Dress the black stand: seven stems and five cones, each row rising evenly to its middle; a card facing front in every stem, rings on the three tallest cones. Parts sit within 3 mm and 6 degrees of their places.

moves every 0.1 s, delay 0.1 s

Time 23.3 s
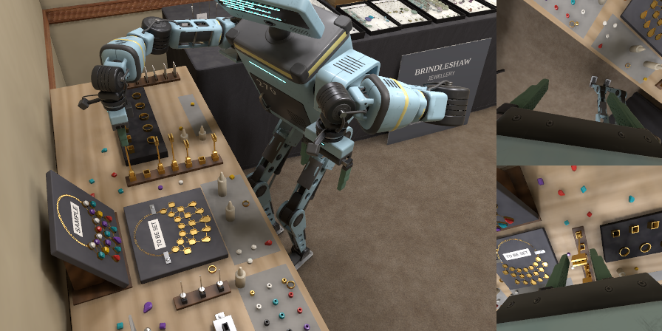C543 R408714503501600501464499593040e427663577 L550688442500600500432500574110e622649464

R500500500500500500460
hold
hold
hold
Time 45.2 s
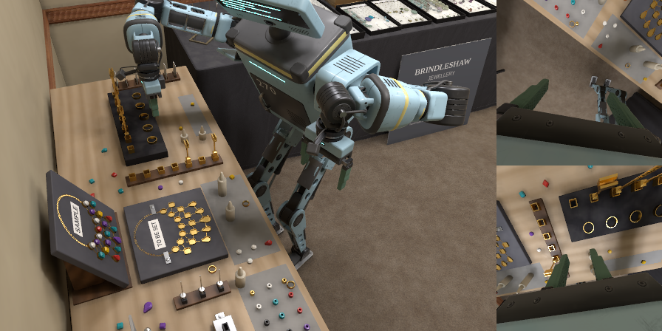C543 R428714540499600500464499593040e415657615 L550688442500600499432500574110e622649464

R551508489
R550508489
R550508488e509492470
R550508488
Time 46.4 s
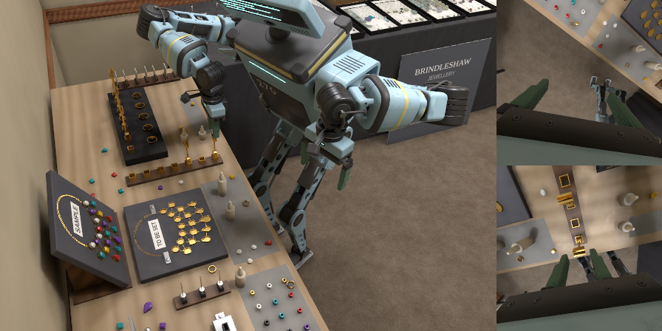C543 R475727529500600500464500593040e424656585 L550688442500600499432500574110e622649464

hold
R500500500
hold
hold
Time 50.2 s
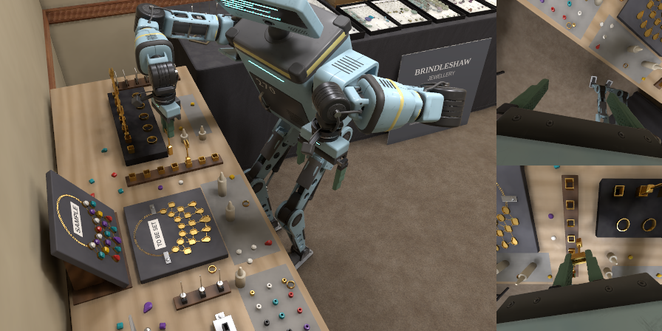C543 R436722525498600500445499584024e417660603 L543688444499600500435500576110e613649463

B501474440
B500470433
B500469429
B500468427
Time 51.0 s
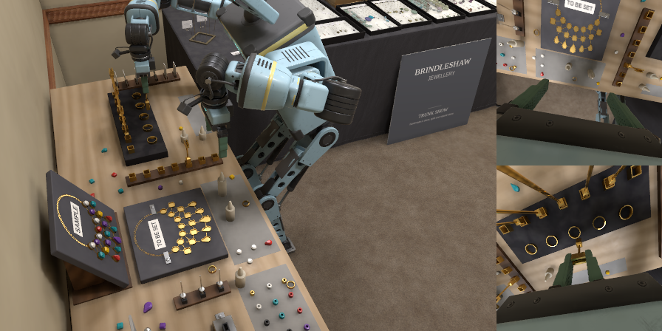C543 R407722594498600500482499598024e420660673 L474688478500600500470500595110e546649468

B500486467
B500493482
hold
hold
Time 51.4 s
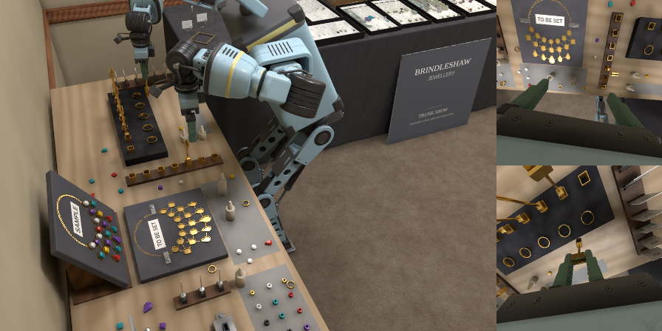C543 R405722610498600500490499600024e423660684 L462688489500600499478500598110e536649471

hold
hold
hold
R489498503500498500500
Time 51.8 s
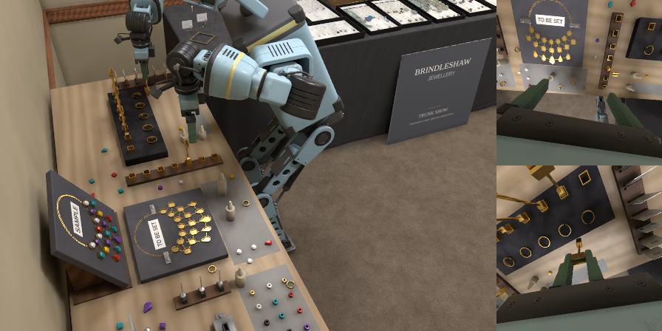C543 R405722609498600501490499599024e423660684 L462688488499600500478500597110e536649471

R477496505500495500500
R465494509499492500500
R456493511499489501500
R452493512499488501500
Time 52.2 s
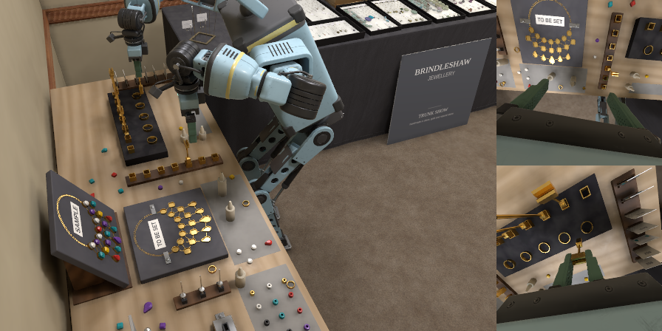C543 R396721611499600500483500599024e423662684 L462688488499600500478500597110e536649471

R453493511500488501500
R458494510500491501500
R466497509500494501500
R478505506500496501500
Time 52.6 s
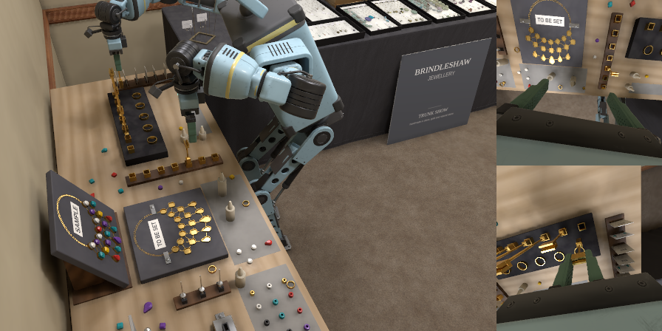C543 R374718617498600499467500594024e422665679 L462688488499600500478500597110e536649471

R488512503
R495512501500500501500
R499508500
R501504499e500498500
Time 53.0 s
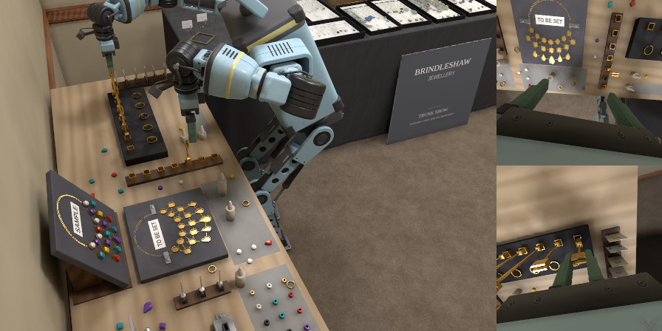C543 R370722618497600499464500593024e421667678 L462688488499600500478500597110e536649471

R500503500
hold
hold
hold
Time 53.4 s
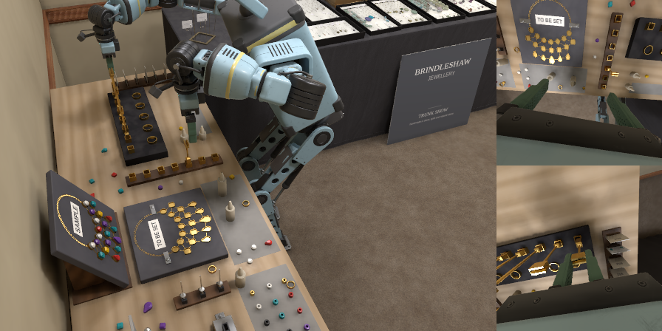C543 R370723618497600499464500593024e421667678 L462688488499600500478500597110e536649471

R502503498
R503506496
R501509497
R499511498
R499512499
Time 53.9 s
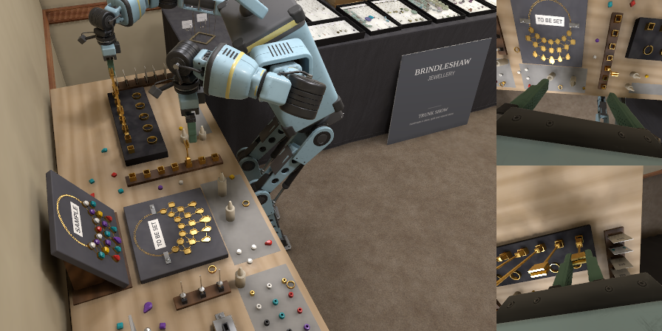C543 R370726617497600499464500593024e421668677 L462688488499600500478500597110e536649471

R499510500
R500506500
hold
hold
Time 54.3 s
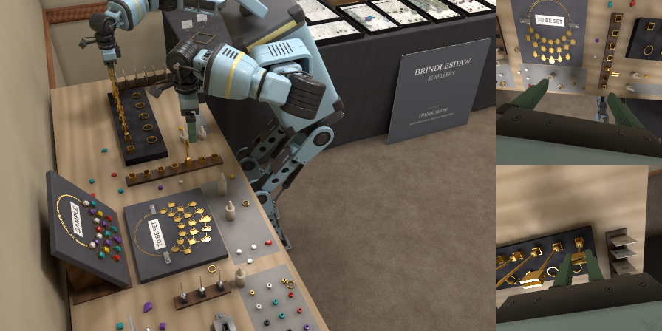C543 R370729617497600499464500593024e420670677 L462688488499600500478500597110e536649471

hold
hold
hold
R500499499
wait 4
L501501499500499500500
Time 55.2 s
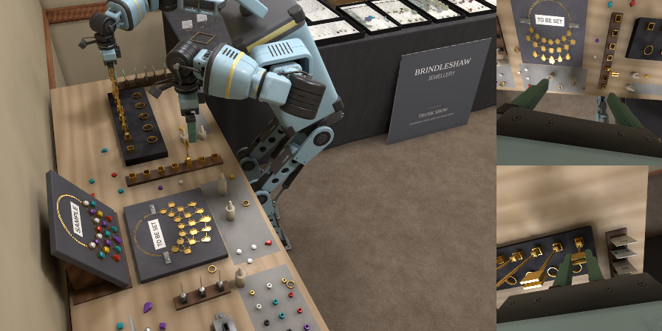C543 R370729617497600499464500593024e420670677 L462688488499600500478500597110e536649471

L502502498501498500500
L504502496501498500500e505503499
L505503495501497501500e507503499
L505504495501496501500e508506498
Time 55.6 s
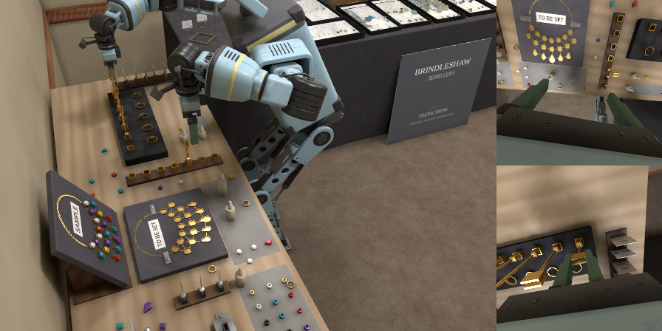C543 R370729617497600499464500593024e420670677 L464689486499600501474499597110e538651471

L506505495502495501500e508508498
L507507495502495500500e508511497
L507508495502494500500e508511497
L507509495503494501500e509513497
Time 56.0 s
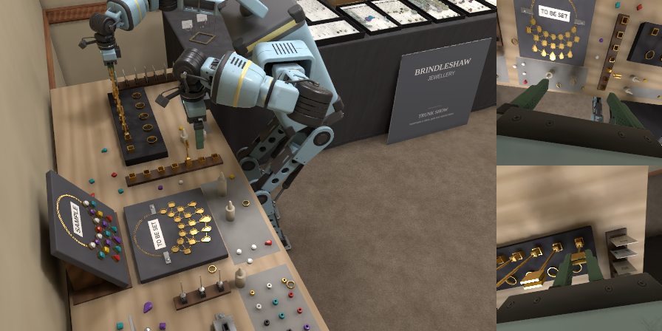C543 R370729617497600499464500593024e420670677 L467692484498600504467496594110e541655469

L506509496504494501500e509514497
L506511498504494501500e508515497
L505513499504494500500e507518496
L504514501504495500500e504519496
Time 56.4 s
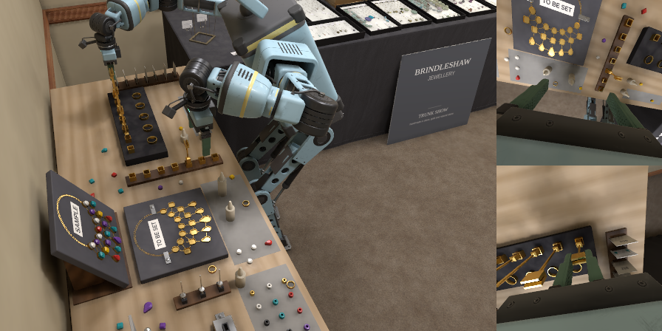C543 R370729617497600499464500593024e420670677 L469696483496599510458489590110e545662468

L502515503505495500500e503518497
L500514505505496500500e501518497
L498514507505496500500e498521496
L497514509505497500500e496522496
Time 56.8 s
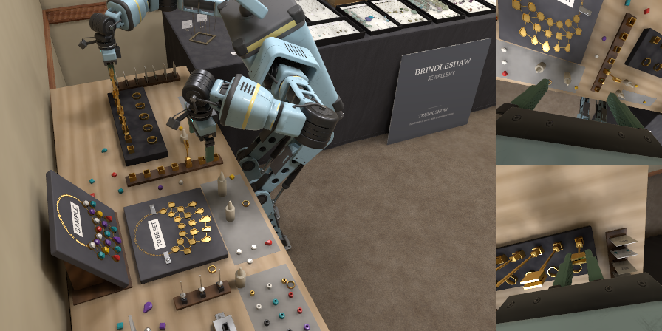C543 R370729617497600499464500593024e420670677 L469702485495599516453484587110e546668467

L495515512505498500500e493521496
L493514514504499500500e490519496
L491511516503500500500e487518497
L490511518503500499500e484518496
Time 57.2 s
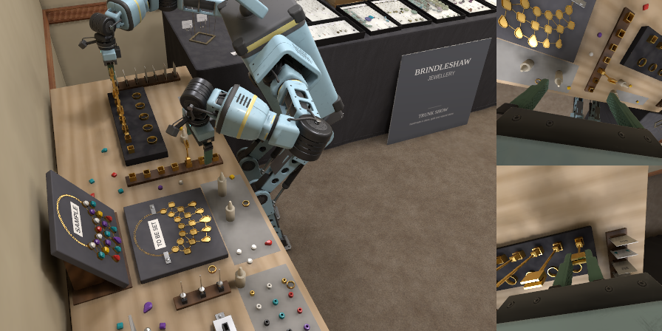C543 R370729617497600499464500593024e420670677 L466708491494597523451477584110e541679465

L489509519502501499500e481514497
L489507520501502499500e480510498
L489506521501502499500e479508499
L489505521500503499500e479505499
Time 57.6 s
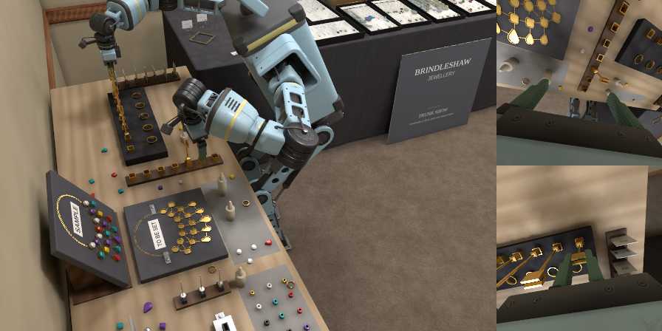C543 R370729617497600499464500593024e421669677 L462712499496597525452476585110e535683464

L489503520498503500500e479502500
L489501519497503500500e477499501
L490500519497503499500e478497501
L492500517497503499500e479495502
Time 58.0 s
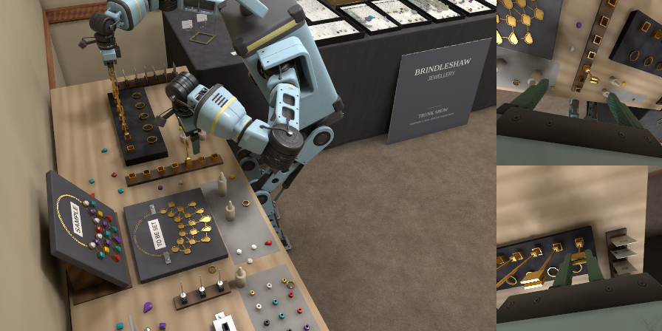C543 R370729617497600499464500593024e420670677 L456713508499598521456480588110e523684465

L493499516496503500500e481495502
L493498514495503500500e482493502
L494498512495502500500e483490503
L495498511495502500500e485489503
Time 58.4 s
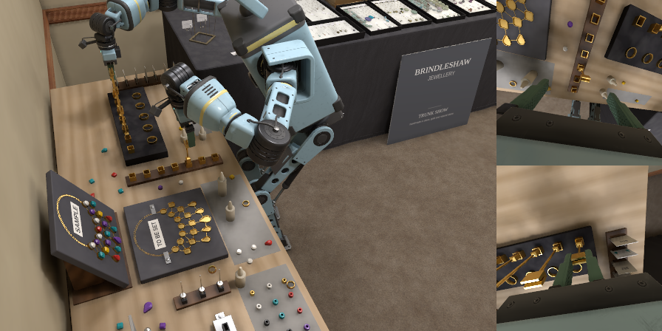C543 R370729617497600499464500593024e420670677 L453712515500599514460487591110e515681466

L496498509495502500500e487489503
L497497507495501500500e487489504
L497498506495501500500e491489502
L498498505495501500500e492490502
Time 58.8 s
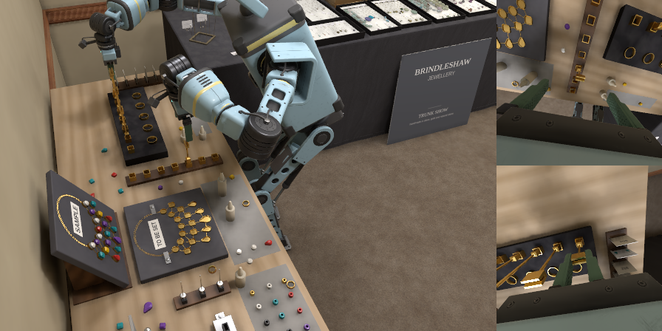C543 R370729617497600499464500593024e420670677 L452711518500600506462494592110e509676467

L498497504496501500500e492491502
L499498502497500500500e494494502
L499499502497500500500e495496502
Le496496501
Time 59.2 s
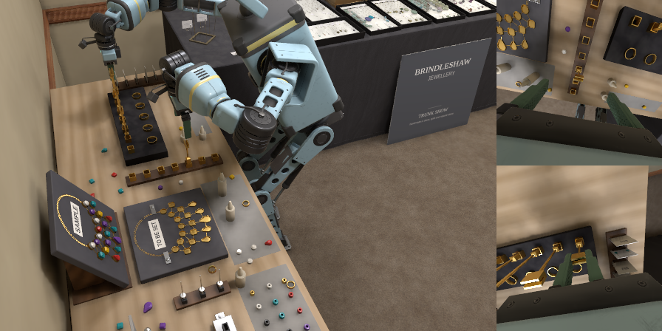C543 R370729617497600499464500593024e420670677 L451710519500600501462499593110e507673468

hold
L500500500
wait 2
R500500499500500500516 L500509500499500500460
R500498500 L500520500499500500460
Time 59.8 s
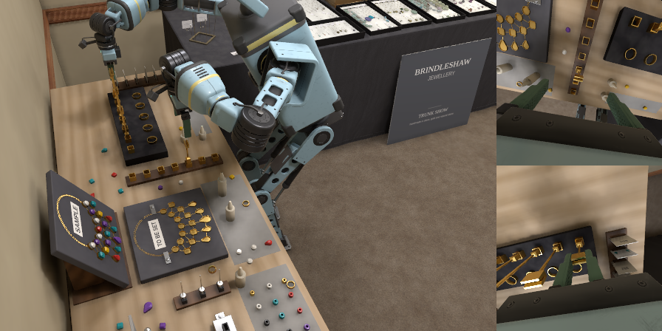C543 R370729617497600499464500593024e421669677 L451710519500600500462500593110e506673468

R501487501 L500526499500500501460
R505475504 L500527499500500501460
R515470512 L501521500500500500461
R525471522 L501514500
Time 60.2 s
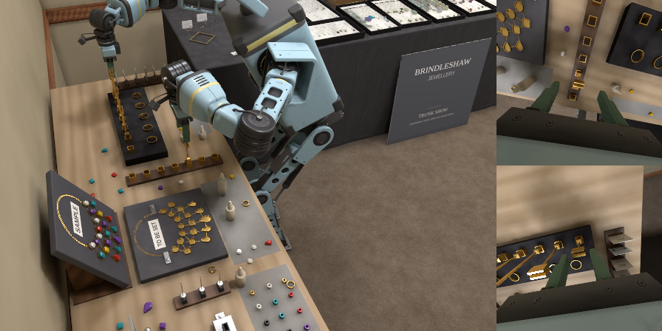C543 R372722618497600499464499593040e422665681 L451721519500600500462500593058e507677468

R533475531 L500508500
R538480534500500499500 L500505500
R540483535
R541483536500500498500e521490544 L500501500
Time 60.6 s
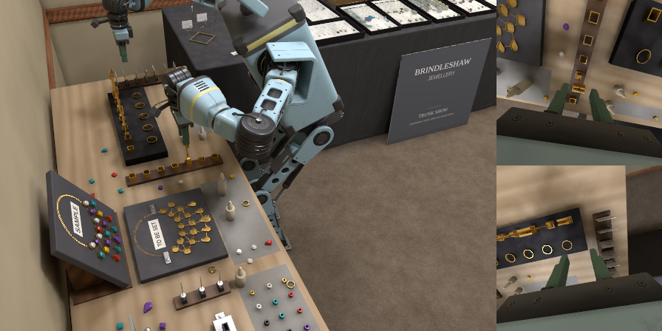C543 R384713629497600499464500593040e426661695 L451725519500600500462500593040e508678467

R541483535 Le500496500
R541482535
R540482536501500499500
R540483536501500498500
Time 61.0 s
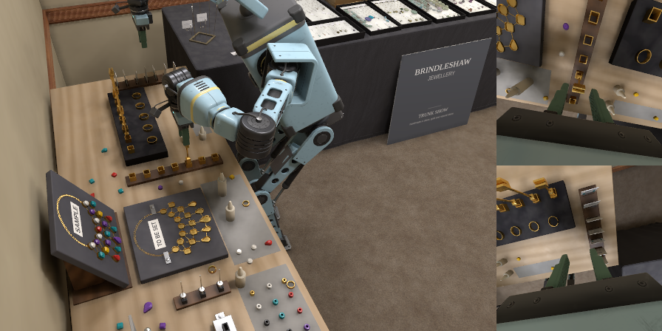C543 R403704646498600499464500593040e438658718 L451725519500600500462500593040e508677467

R540483535
R540482535
R538483534e532503531
R535485531
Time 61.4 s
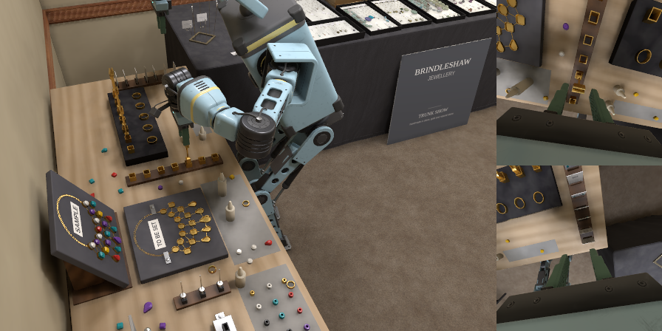C543 R420696661498600499464500593040e451660733 L451725519500600500462500593040e508677467

R527489523
R517493515
R508496507
hold
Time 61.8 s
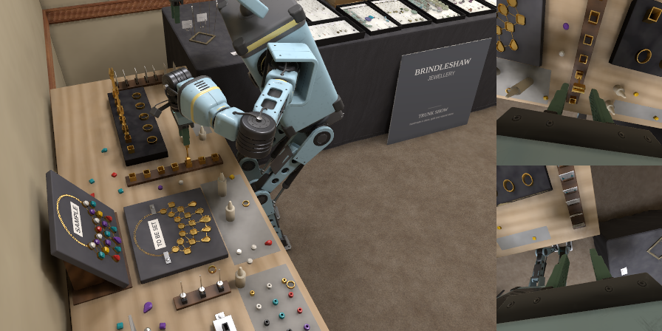C543 R430692670499600499465500593040e458662738 L451725519500600500462500593040e508677467

hold
R499501500500500499500
hold
R500500500 L500501501
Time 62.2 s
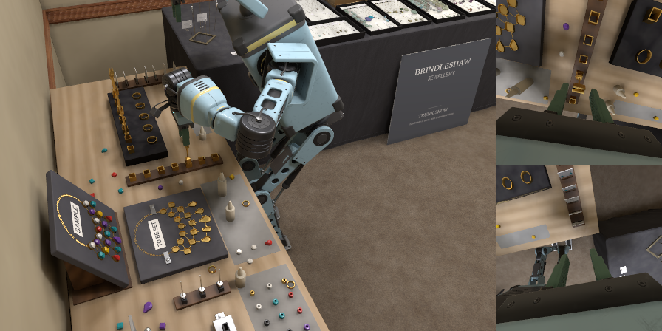C543 R430692670500600499465500594040e458662738 L451725519500600500462500593040e508677467

L502508501
L504516502
L503518501
L501515501500501500500
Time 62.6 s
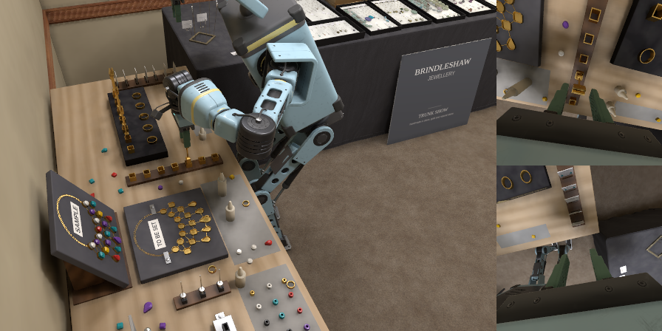C543 R430692670500600499465501593040e458662738 L452729520500600500462500593040e508679467

L500508500
hold
hold
L500500500500500500460
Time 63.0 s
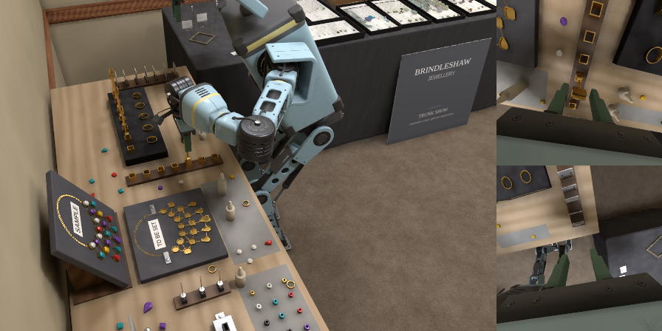C543 R430692670500600499465500593040e458661738 L452732520500600500463500593040e508680467

hold
hold
hold
hold
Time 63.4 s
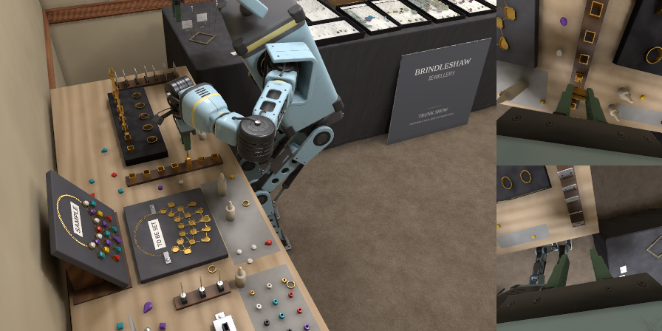C543 R430692670500600499465500593040e458661738 L452732520500600499463501593024e508680467

hold
L499487500
L497475501
L487472503
L476475506
